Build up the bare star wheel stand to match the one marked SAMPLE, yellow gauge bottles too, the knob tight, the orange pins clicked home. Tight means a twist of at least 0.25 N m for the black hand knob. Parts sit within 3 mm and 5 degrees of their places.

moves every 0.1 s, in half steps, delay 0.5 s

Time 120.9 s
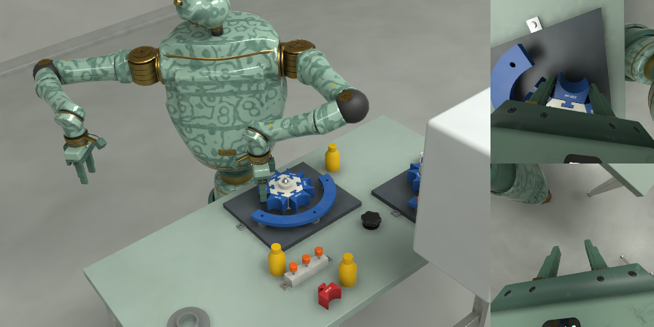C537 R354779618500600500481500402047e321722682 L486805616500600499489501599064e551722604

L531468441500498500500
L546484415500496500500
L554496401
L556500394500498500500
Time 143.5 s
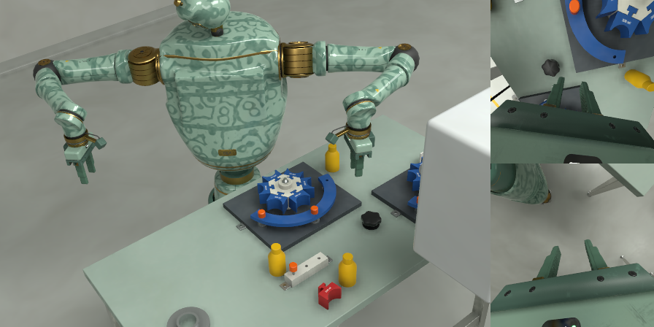C537 R354779618500600500481500402047e321722682 L557779603500600500482500598030e598722663

B500500508
B500499517
B500498526
B500498535
B501498543
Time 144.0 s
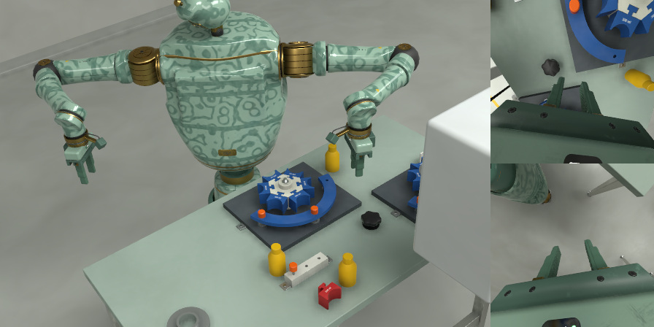C537 R354779618500600500481500402047e321722682 L557779604500600500482500598030e598722664

B501497551
B500497558
B500497564
B501496570
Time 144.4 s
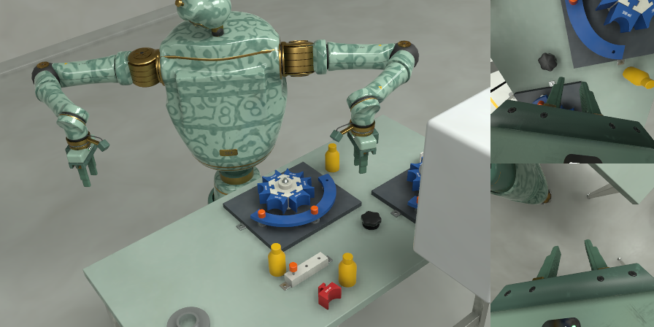C537 R357779613500600500485500401047e322722676 L561779608500600500478500597030e598722670

B501496575
B501496579
B501495582
B500495583
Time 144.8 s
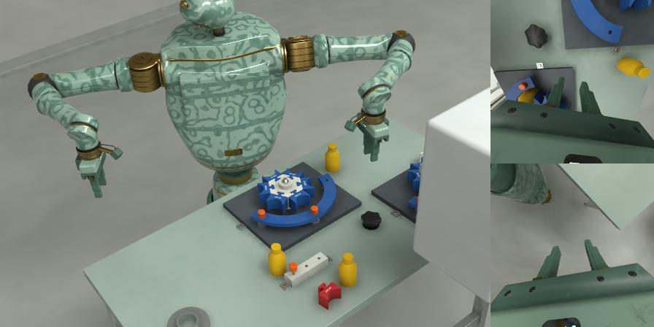C537 R371779597500600500502500400047e326722649 L573779626500600500462500592030e599722697

B500496584
B501496584
B501496583
B501496581
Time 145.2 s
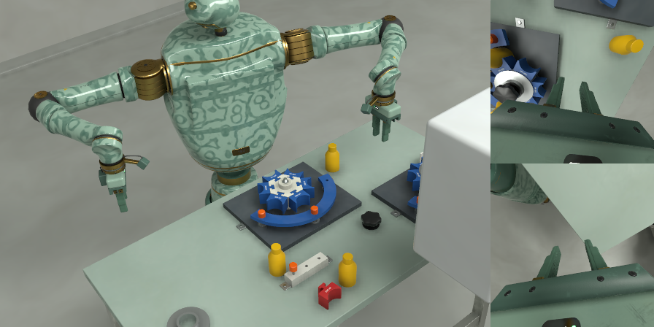C537 R393779579500600500525500403047e338722619 L583779652500600500442500581030e593722728

B501496577
B501496572
B500496568
B500496562
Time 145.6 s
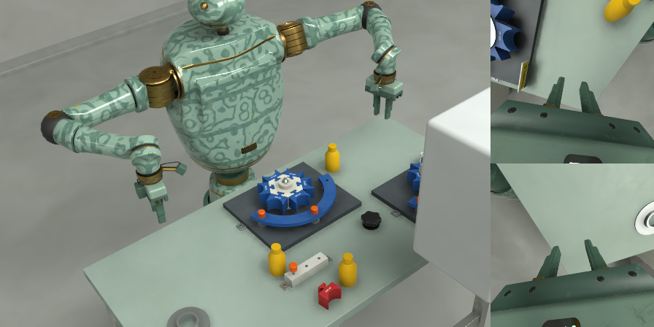C537 R418779567500600500545500411047e353722598 L588779680500600499426500567030e583722752

B500497555
B501498547
B501498539
B500498531
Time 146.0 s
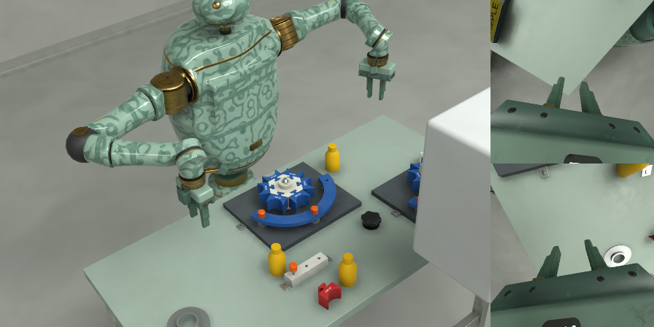C537 R450779560500600500566500425047e382722571 L585779712500600499411500546030e560722783

B500499522
B500499512
hold
hold
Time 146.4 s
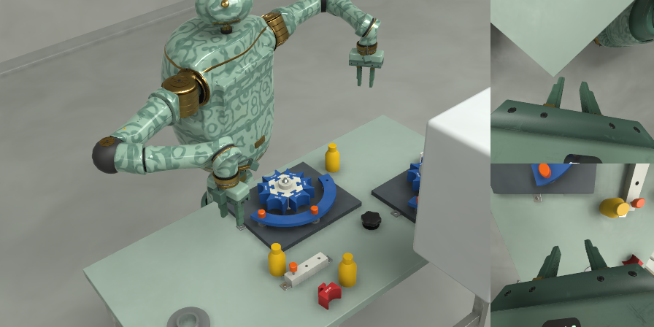C537 R469779560500600500577500436047e399722561 L580779731500600499405500532030e545722796

hold
hold
R495490494500500500531
R487480482
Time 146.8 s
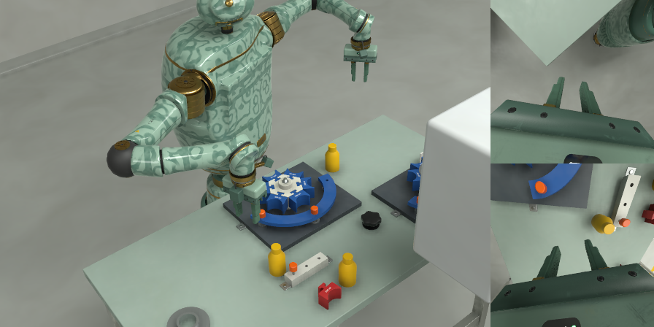C537 R476779560500600500580500440047e405722558 L577779737500600499404500526030e541722800

R469476458
R451478434500498500500
R437488414
R431500404
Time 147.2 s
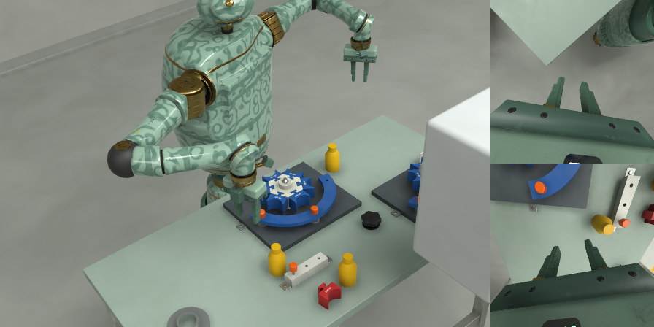C537 R476779560500600500580500440048e404722559 L577779737500600500404500526030e541722800

R428518401
R427538400498498501500e479504513
R425562398e490508506
R427582400e500512497
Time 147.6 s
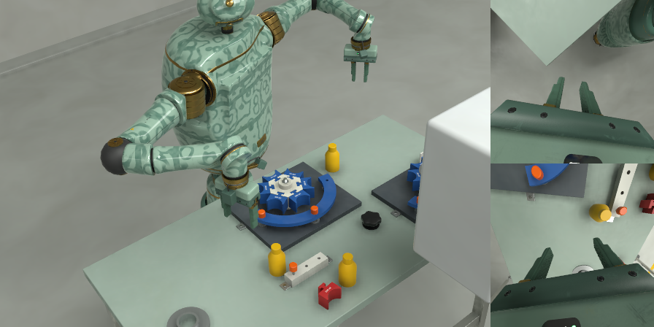C537 R468774550500600500581500441078e396720563 L577779737500600499404500527030e541722800

R428596401497498500500
R433596407
R444588426497498500500
R460576447
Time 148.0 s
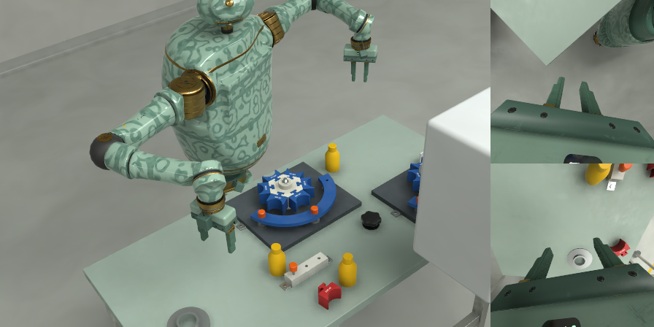C537 R453780529500600501581500442078e392721566 L577779737500600499404500526030e541722800

R480552470
R494528490
R500512500
R501506502498500501500
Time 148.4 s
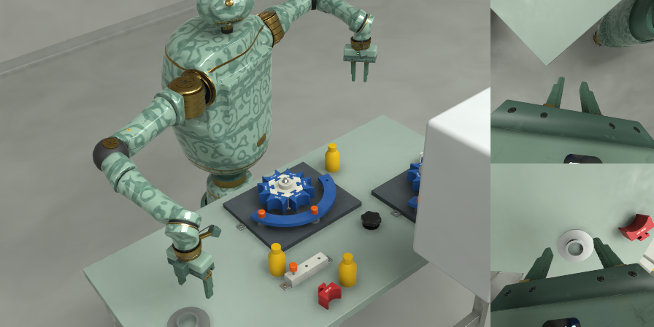C537 R438799509500600501582500442078e397723562 L577779737500600499404500526030e541722800

hold
hold
hold
R500510500
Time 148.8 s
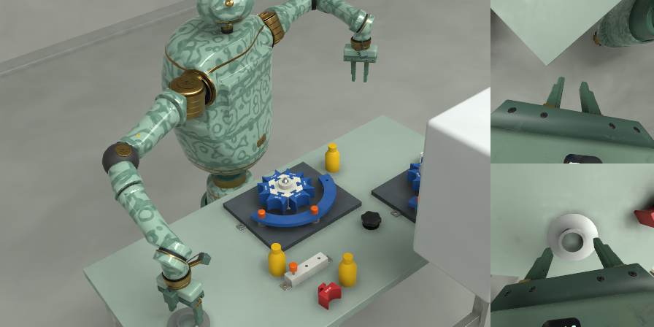C537 R434809504500600500582500443078e401724560 L577779737500600500404500526030e541722800

R500520500
R500526500
R500526500
R501518502
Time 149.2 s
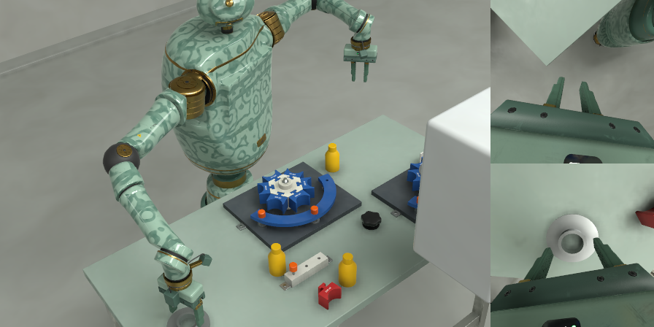C537 R434809504500600500582500443078e401724560 L577779737500600500404500526030e541722800

R501508502500500500460
R500500500500500500460
R500498500500500500460
R500498500500500500490
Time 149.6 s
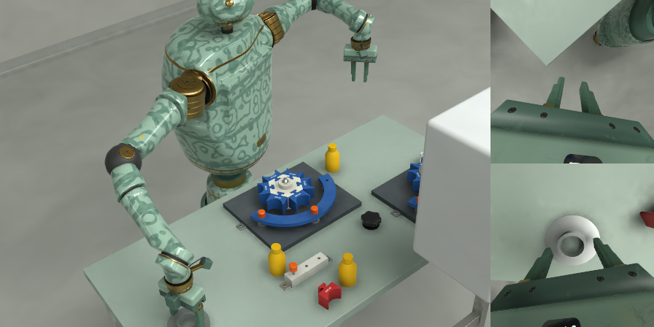C537 R434813504500600500582500443078e403725559 L577779737500600500404500526030e541722800

R500498500500500500490
R500490500500500500490
R501478502
R510452512
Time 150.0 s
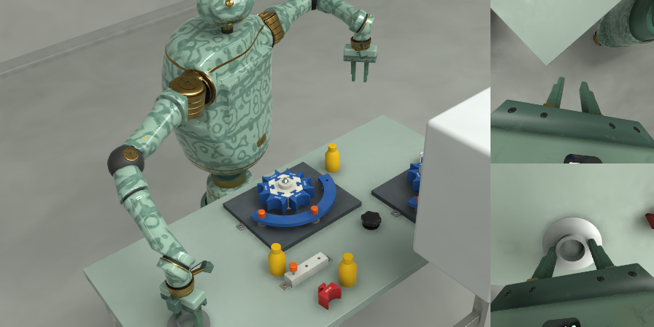C537 R434815504500600500582500443056e404725559 L577779737500600500404500526030e541722800

R525426529
R550402555
R568396579
R579400595
R582414601e491500502
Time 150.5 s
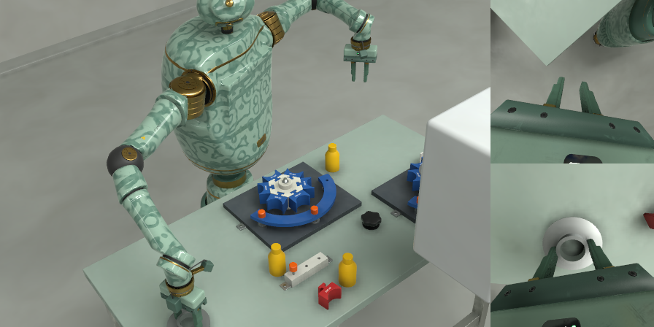C537 R435814504500600500582500443057e403725559 L577779737500600500404500526030e541722800

R582440604
R579466607
R577486611
R575494612
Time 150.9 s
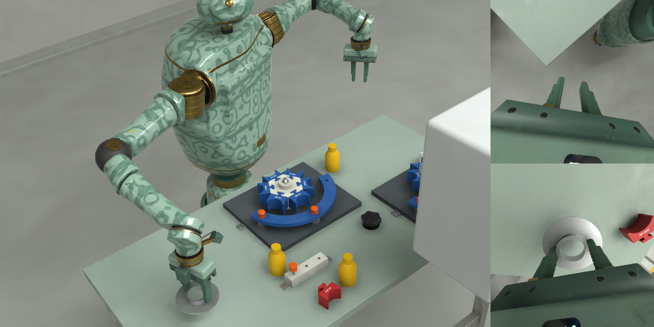C537 R446793517500600499582500443057e394721564 L577779737500600500404500526030e541722800

R572498615
R569498617
R566496617
R562496618
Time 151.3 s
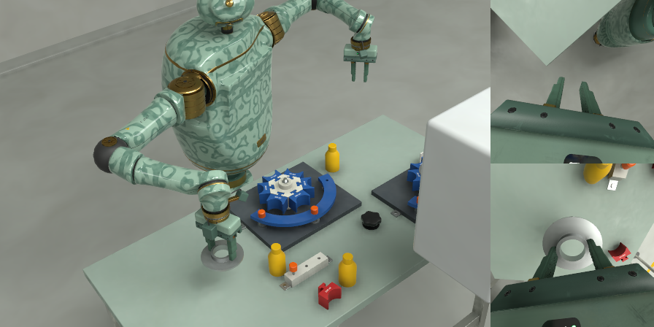C537 R463783538500600499582500443057e397721562 L577779737500600500404500526030e541722799

R559498621e594504472
R558498622e612502477
R556496623e626500484
R552498627e638500495
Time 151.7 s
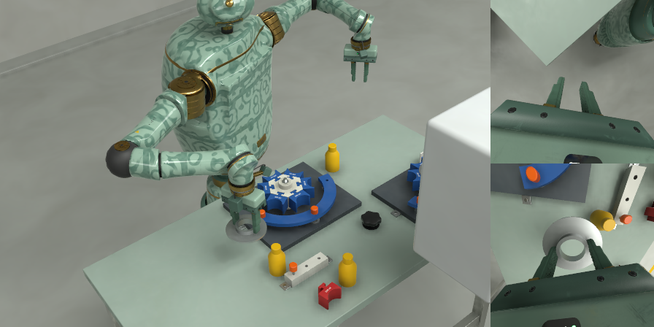C537 R476783559499600499582500443057e405722558 L577779737500600500404500526030e541722799

R547498625
R542502619
R532520599
R523536573
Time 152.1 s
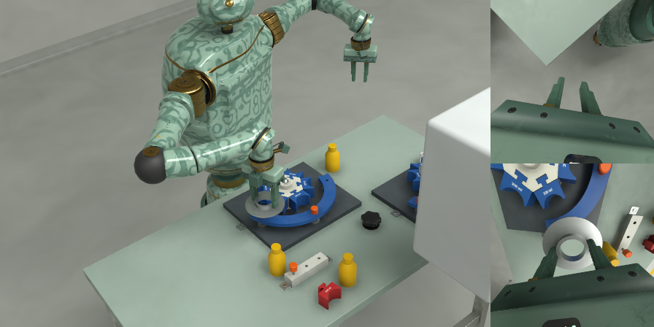C537 R491783586499600499582500443057e432724552 L577779737500600500404500526030e541722799

R512536542
R503526519
R498514504502500499500
hold
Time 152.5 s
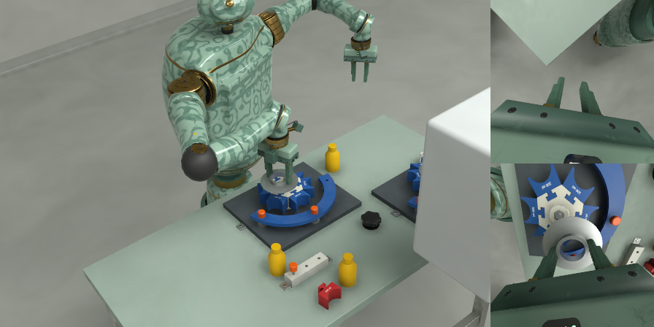C537 R501784611499600499582500443057e461725555 L577779737500600500404500526030e541722799

hold
hold
hold
hold
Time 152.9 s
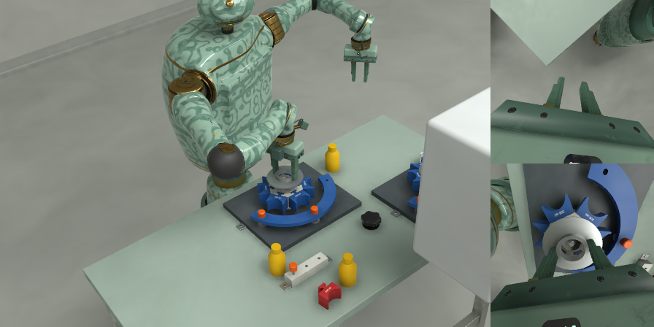C537 R504791618499600499582500443057e467729557 L577779737500600500404500527030e541722799

hold
R500498503
R500500503
R500500503
R500498503
R500500503
R498504501
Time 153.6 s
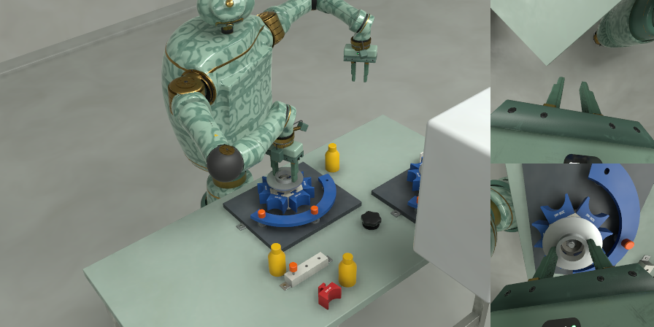C537 R504792618500600500582500443057e466729557 L577779737500600500404500526030e541722800

R498506501
R500506500
R500508500
R498508501
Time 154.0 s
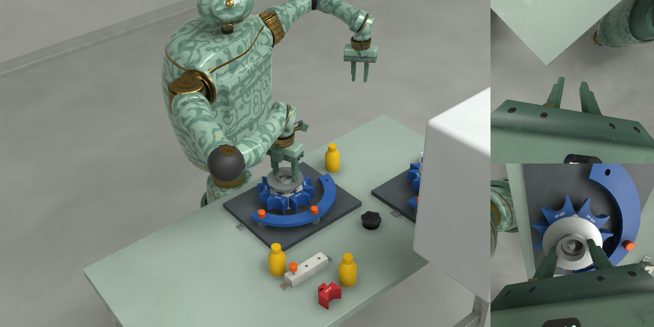C537 R504792619500600500582500443057e467730558 L577779737500600500404500526030e541722800

R498508501
R500506500
R500506500
R498506501
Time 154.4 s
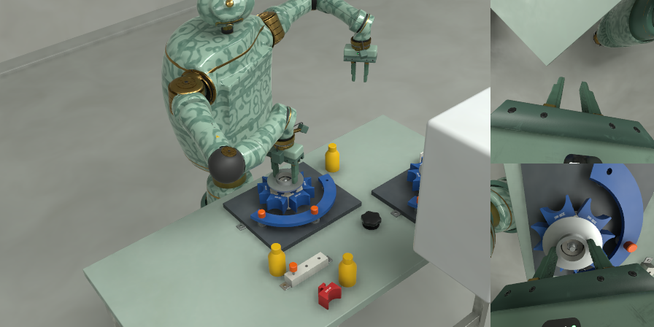C537 R504794619500600500582500443057e467731558 L577779737500600500404500526030e541722800

R498508501
R500508500
R500504500
R500496500
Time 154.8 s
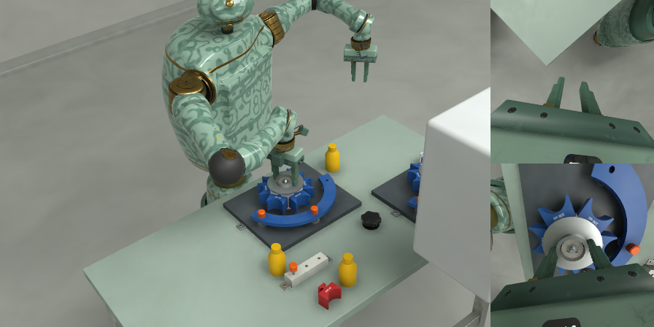C537 R504797619500600500582500443057e467733558 L577779737500600500404500526030e541722800

hold
hold
hold
hold
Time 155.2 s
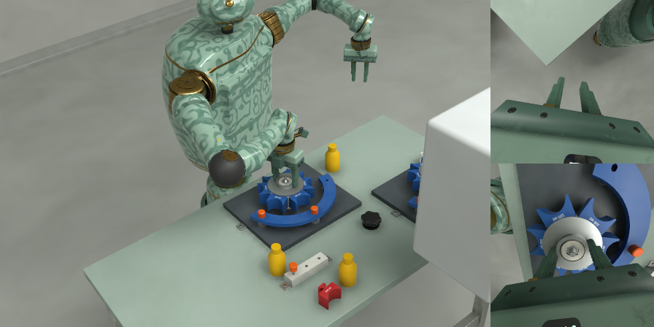C537 R504798619500600500582500443057e467734558 L577779737500600499404500526030e541722800

hold
R498500501500500500510
hold
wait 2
R499498498
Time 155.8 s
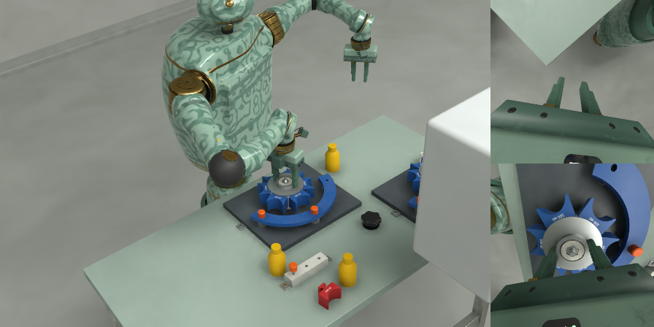C537 R504798619500600500582500443057e467734558 L577779737500600500404500526030e541722800

R499492498
R502482499500498500500
R507462496500494500500
R516446491501488502511
R543448479500474503500
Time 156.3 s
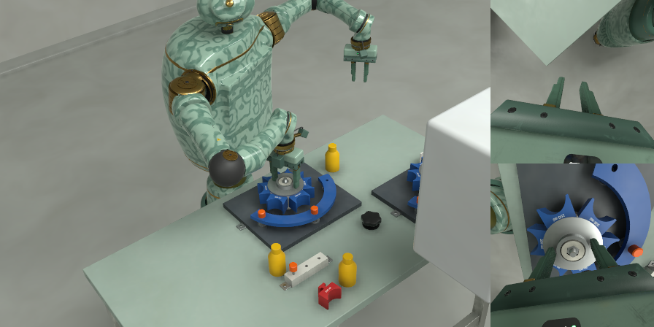C537 R504798619500600500582500443067e467734558 L577779737500600500404500526030e541722800

R571460466498458501500
R593478454500446500500
R603492448502438499500
R607500447499436498500
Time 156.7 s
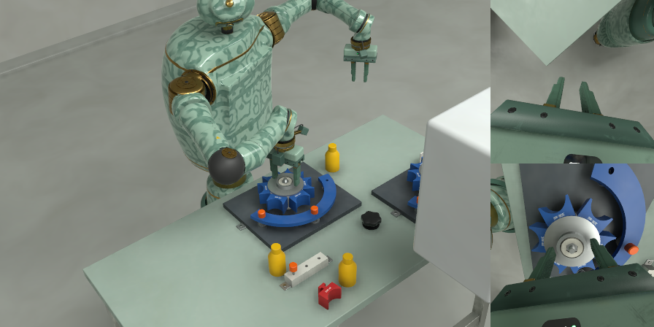C537 R505792618500600500584500446067e467729558 L577779737500600500404500526030e541722800

R609502446499434498500
R610510447500434497500
R609524446500436497500
R606548448499438496500
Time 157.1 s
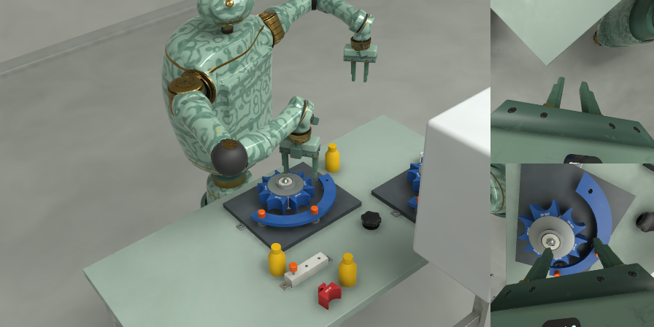C537 R521785610498600500597502475078e472728560 L577779737500600500404500526030e541722800

R600570451497440497500
R578578462497452497500
R553572473497468497500
R527552485499482496500
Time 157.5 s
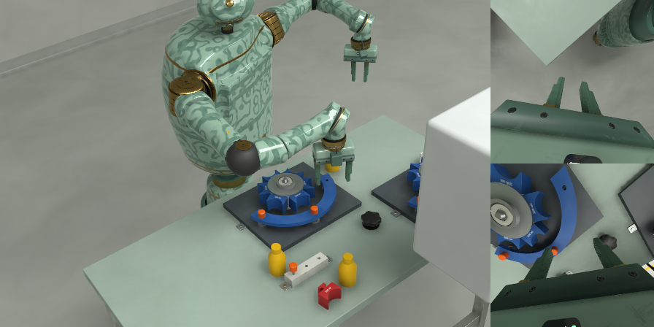C537 R544786599498600501597502523078e482734567 L577779737500600500404500526030e541722800

R509528495
R502512499
R500506500
hold
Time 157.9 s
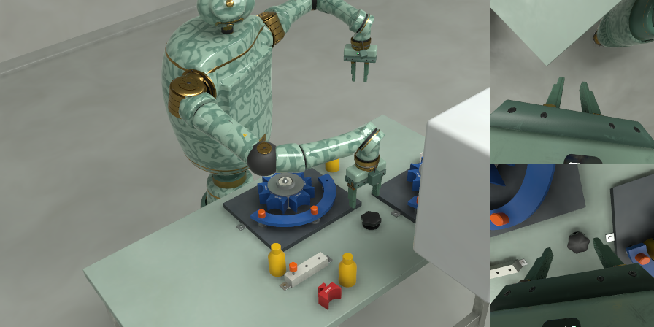C537 R562800589498600501581501558078e493743579 L577779737500600500404500526030e541722800

hold
hold
R499506498497500500500
R499514498
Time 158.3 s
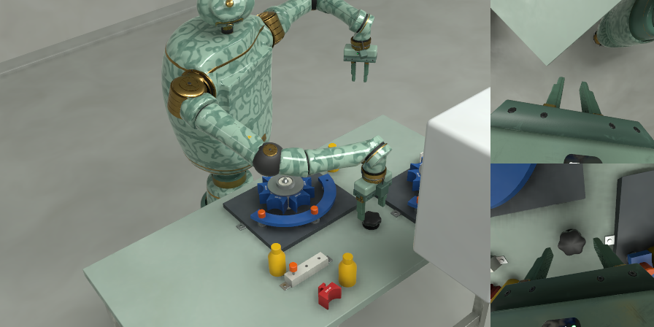C537 R565806588499600500578500563078e493746581 L577779737500600500404500527030e541722800

R497526497
R497534497
R499532498
R500520500
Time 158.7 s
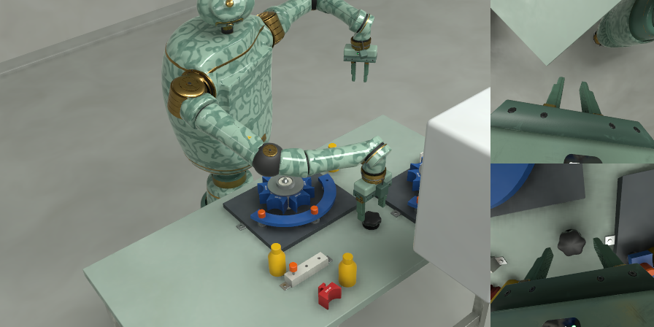C537 R565806588500600499578501563078e493746581 L577779737500600500404500526030e541722800

R500510500
R498506501500500500460
R497502500500500500460
R499500498500500500460
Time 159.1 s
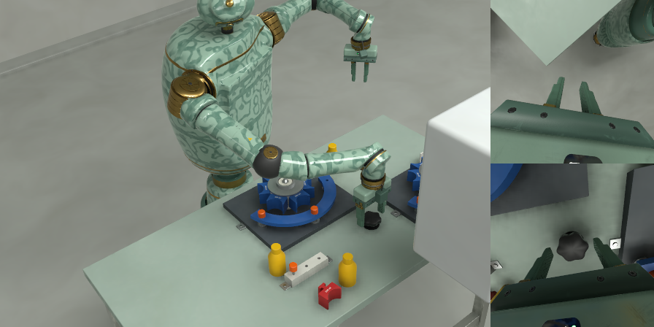C537 R565813587499600499578501563078e493749582 L577779737500600500404500526030e541722800

R500498500500500500490
R500498500500500500490
R498490501500500500490
R496478501499498498500
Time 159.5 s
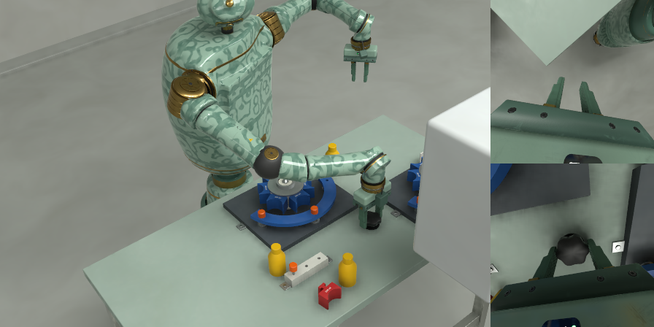C537 R564814587499600499578501563049e493750583 L577779737500600500404500526030e541722800

R481450509499488498500
R462422517500472500500
R429400534501448502500
R401396548501426502500
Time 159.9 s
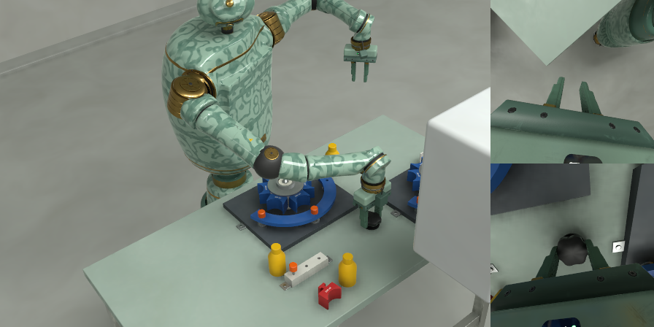C537 R564814587499600499578501563049e493749583 L577779737500600500404500526030e541722800

R385404557501414502500
R379420559501410504500
R379450559501410504500
R379476559501410504500
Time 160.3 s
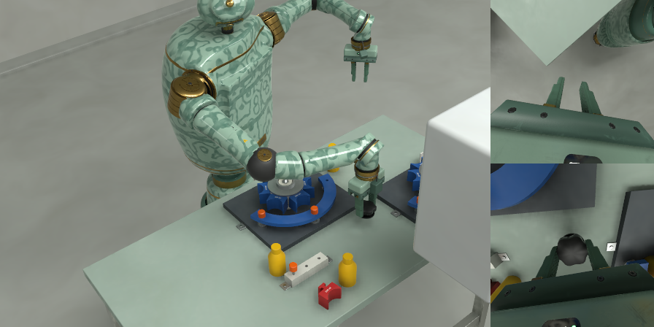C537 R557799591501600498563501577049e487745573 L577779737500600499404500526030e541722800

R378492560500410503500
R382498559500414503500
R401508548500428503500
R428518536501446504500
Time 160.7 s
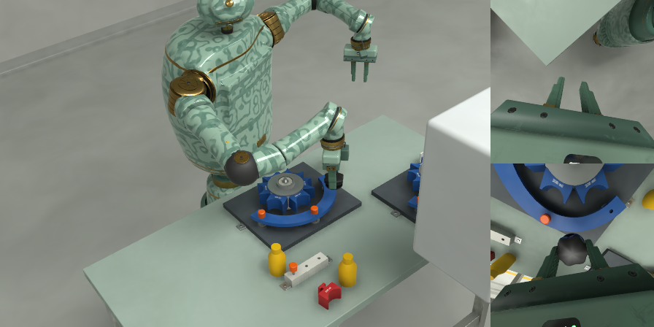C537 R532783604502600499505501600049e474738562 L577779737500600499404500526030e541722800

R457524521503468503500
R484524509501486502500e488532505
R495516504
R498508501
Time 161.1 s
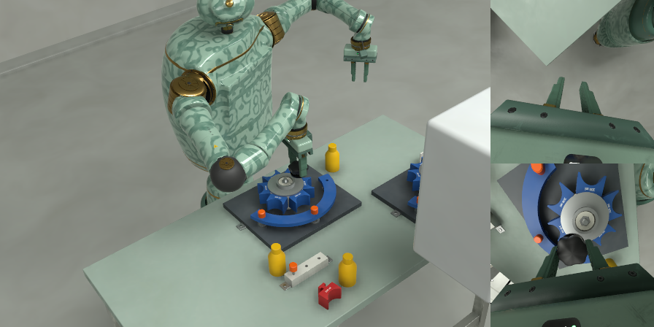C537 R509783616502600499448501585049e466740559 L577779737500600499404500526030e541722800

hold
hold
hold
hold
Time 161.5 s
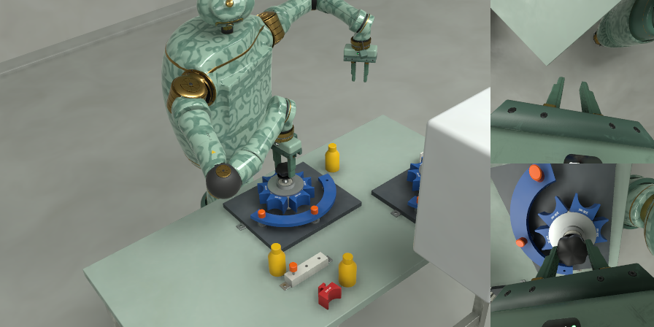C537 R504787618500600500435500576049e464745560 L577779737500600499404500526030e541722800

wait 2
R499502498500500497500
R499504498
R497506500
R498508501
R500510500
R500508500
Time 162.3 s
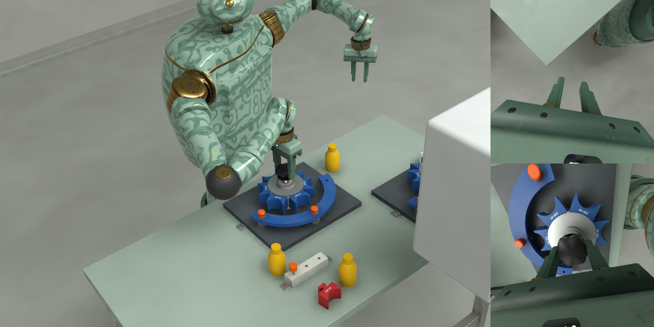C537 R504788618500600500435500576049e463747560 L577779737500600500404500526030e541722800

R498508501
R498508501
R500510500
R500498500
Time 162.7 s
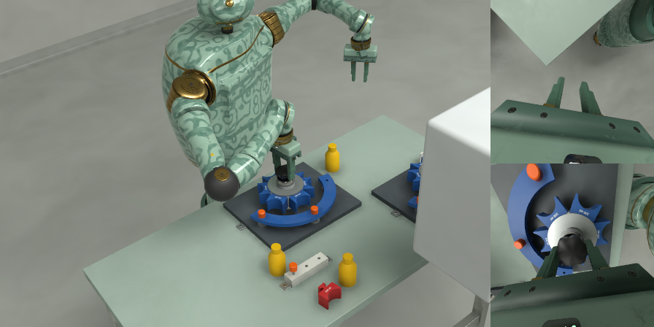C537 R503790618501600500435501576049e462748560 L577779737500600500404500526030e541722800

hold
hold
hold
hold
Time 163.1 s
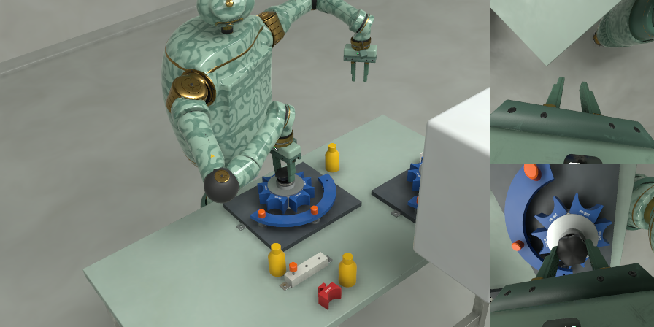C537 R503791618501600500435500576049e462749560 L577779737500600500404500526030e541722800

hold
R500500500500528500500
R500500500500558500500
R500500500500584500500
R500500500500600500500
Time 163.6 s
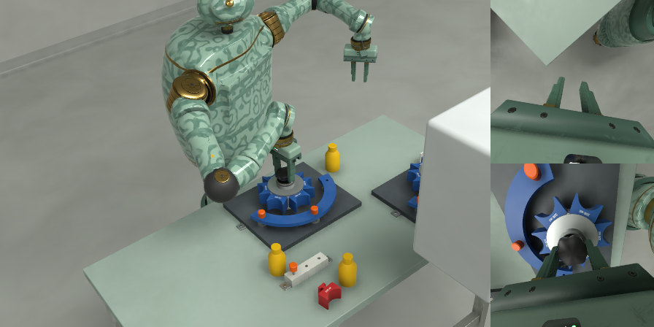C537 R503791618501600500435500576049e462749560 L577779737500600500404500526030e541722800

R500500500500610500500e506480495
R499500498500612500500
R500500497500612500500
R500500497500612500500
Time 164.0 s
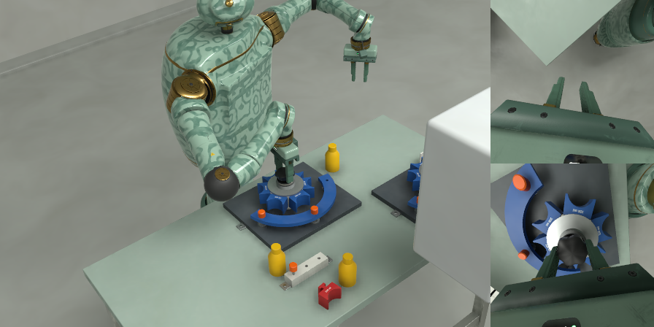C537 R503791618501600500467501595049e462746560 L577779737500600499404500526030e541722800

R500500497503612500500
R500500497503612500500
R499500498503612500500e500484497
R497500497502610499500
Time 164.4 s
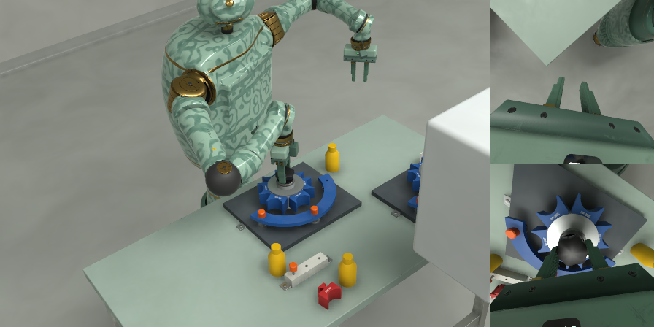C537 R503791618501600498547501589049e464741559 L577779737500600499404500526030e541722800

R497500497503612500500
R497500497503612500500
R497500497502612499500
R497500497502612499500
